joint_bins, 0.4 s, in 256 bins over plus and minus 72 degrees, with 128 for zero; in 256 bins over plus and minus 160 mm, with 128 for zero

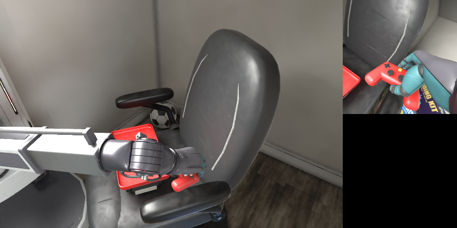R joints -18 105 201 38 -80 -39, 686 350 764, -15 20 -97, 47 88 11, 52, tips 15 12 123, 21 80 123, 4 78 123, -13 76 120, -28 76 107. Torso joints 261. Camera 935 -46 1345, -47 63 -62, 80 60 -1

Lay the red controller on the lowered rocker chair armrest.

132 122 137 130 130 121 103 128 126 129 128 129 128 128 129 128 128 128 128 128 128 128 128
